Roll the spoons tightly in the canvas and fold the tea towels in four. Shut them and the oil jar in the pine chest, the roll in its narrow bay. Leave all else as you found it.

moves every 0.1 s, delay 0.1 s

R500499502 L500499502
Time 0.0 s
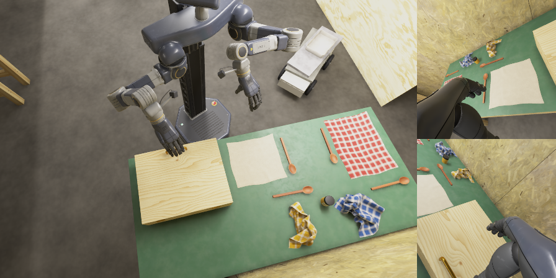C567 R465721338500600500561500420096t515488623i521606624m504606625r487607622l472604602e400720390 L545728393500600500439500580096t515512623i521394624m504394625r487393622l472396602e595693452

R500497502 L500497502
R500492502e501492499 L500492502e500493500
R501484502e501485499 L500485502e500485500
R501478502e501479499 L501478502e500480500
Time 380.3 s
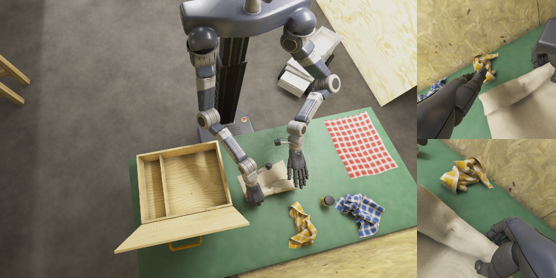C567 R564797292510599502536498407028t515522625i521566625m504566625r487563622l472563610e501745378 L602779322488598484468512594029t555397575i527359600m504347602r483355598l460377585e649731419

hold
Lt506503502i499500500m500501501
Lt521524515i498509509m500509508r500503503
Lt519553533i496521517m500522516r502513512l503504505
Lt492580545i496531520m500536519r503522516l505506508
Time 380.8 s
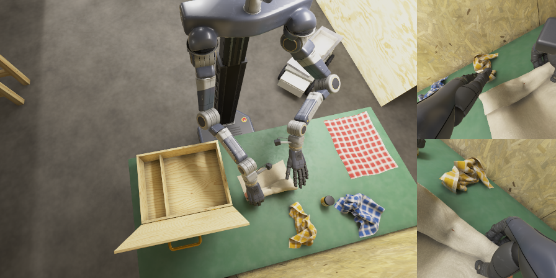C567 R564797292510599502536498407028t515522625i521566625m504566625r487563622l472563610e501745378 L602779322488598484468512594041t574418589i525368609m504356611r483359602l461378586e649731419

Lt448591535m500535514r504524516l509513513
Lt443567517i498515507m500522507r503524512l509515512
Lt463538502i499506503m500512503r502516507l506511508
Lt486515497m500505501r501510504l503506504
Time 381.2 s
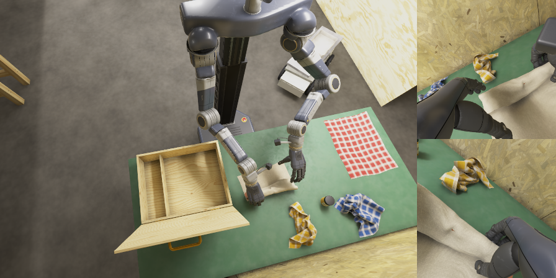C567 R564797292510599502536498407028t515522625i521566625m504566625r487563622l472563610e501745378 L602779322488598484468512594096t522507625i521393623m504391625r487389620l471394601e649731419

Lt493505498
hold
L499500500t496493501i500503501m500504500r500504500l501503502
L499501497i500505501m500505500r500506500l500504502
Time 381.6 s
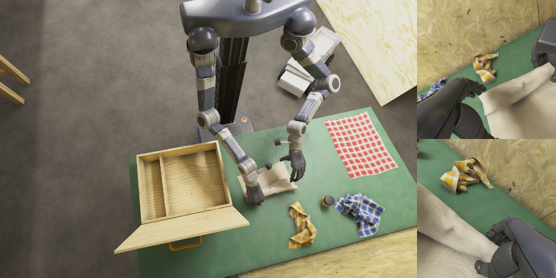C567 R564797292510599502536498407028t515522625i521566625m504566625r487563622l472563610e501745378 L602779322488598484468512594096t516511623i521394624m504394625r488393622l472395602e649731419

L499503493501501501500m500505500l500503502
L499505488502501501500i500505500m500505500r500505500
L498506484503501501500t500496501i500501501m500501500l500503502
L498507482t500491501i500504501m500501500
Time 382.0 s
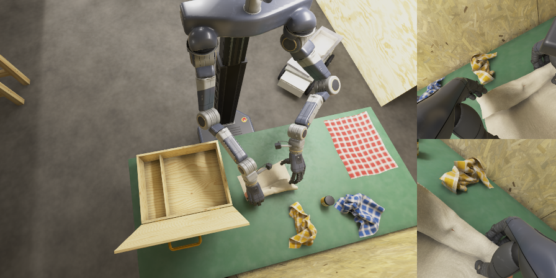C567 R564797293510599502536498407028t515522625i521566625m504566625r487563622l472563610e501745378 L602782317486598487469508595089t515504624i521401626m504400625r488401621l472399604e647730414

L499508483502501501500t501500500i500501500m500502500r500501500
L499510485503501501500t500503499i500502499
L499512487503500501500t500505499i500500499
L498514489503500501500i500500499e491495485
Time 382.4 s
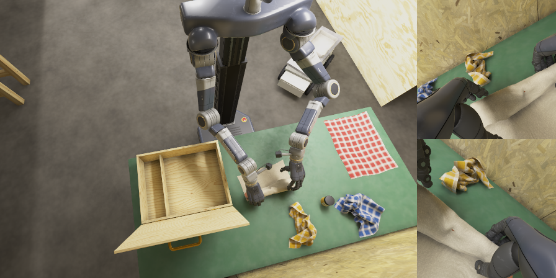C567 R564797292510599502536498407028t515522625i521566625m504566625r487563622l472563610e501745378 L601787310484598491470504595085t515504624i521407628m504402625r488401621l472402606e643728407

L498515491503500501500i500495498
L499516493i500499499
L499517495501500500500i500493497
L499515498i500499499
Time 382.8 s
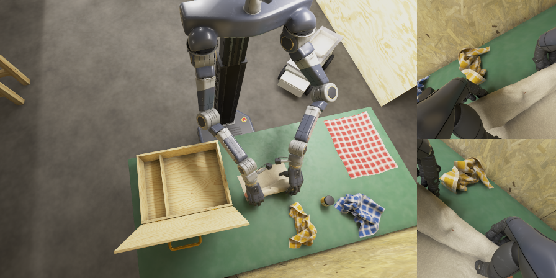C567 R564797292510599502536498407028t515522625i521566625m504566625r487563622l472563610e501745378 L601793306483598494470500595084t515504624i521409628m504402625r488401621l472402606e640727403

L499511500i500493497
L500506501i501494497
L500501501
Li500497498
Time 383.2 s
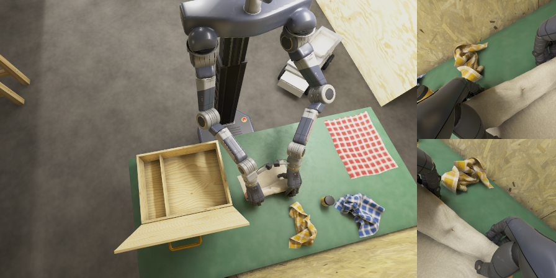C567 R564797292510599502536498407028t515522625i521566625m504566625r487563622l472563610e501745378 L601797306483598495470500595086t515504624i521405626m504402625r488401621l472402606e637729402

Li500498499
Li500499500
hold
L499499501
L499498500
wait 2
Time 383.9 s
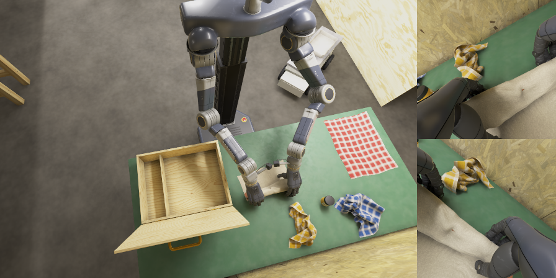C567 R564797292510599502536498407028t515522625i521566625m504566625r487563622l472563610e501745378 L601797306483598495470500595087t515504624i521402625m504402625r488401621l472402606e637729402

hold
Lt500497501i500501500r500506500l501505502
L500499501t500492501i500503501m500502500
Lt500495500i500505500m500505500l500503501
L501499500r500504500l500502501
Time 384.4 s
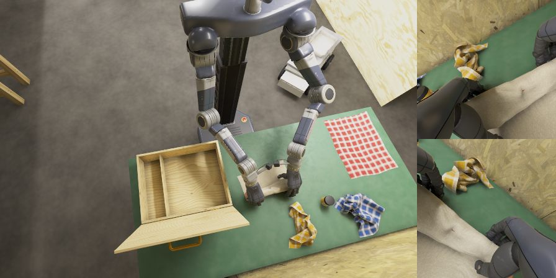C567 R564797292510599502536498407028t515522625i521566625m504566625r487563622l472563610e501745378 L601797305483598495470500595081t515500625i521404626m504403625r488407621l473406607e637729402

Lt500498499m500505500
L501500500t500496500i500504500m500505500r500504500l500504502
L500500500500499500500t500496500i500505500m500505500r500503500
L500499500t500495500m500505500r500504500l500504501
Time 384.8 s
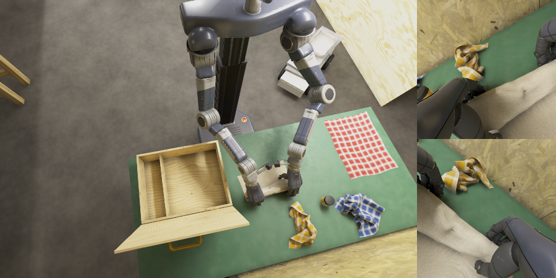C567 R564797292510599502536498407028t515522625i521566625m504566625r487563622l472563610e501745378 L601797305483598495470500595072t515496624i521409626m504410625r488411621l472409609e637729402

Li500504500m500504500r500503500
L500499500t500496500i500501500m500501500r500505500l500504500
L500499500t500492500i500504500m500502500r500505500l500505500
L500499500t500495500i500504500m500505500
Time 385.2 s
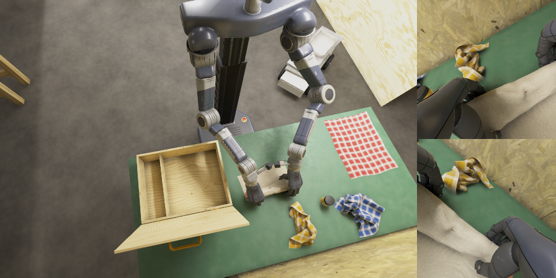C567 R564797292510599502536498407028t515522625i521566625m504566625r487563622l472563610e501745378 L601797305483598495469500595063t515491624i521413626m504414625r488415621l472414609e637729402

L500499500i500504500
L500499499t500499500i500501500m500501500r500503500l500502500
Lt500493500i500503500m500501500r500504500l500503500
L500499500t500487499i500506500m500502500l500503500
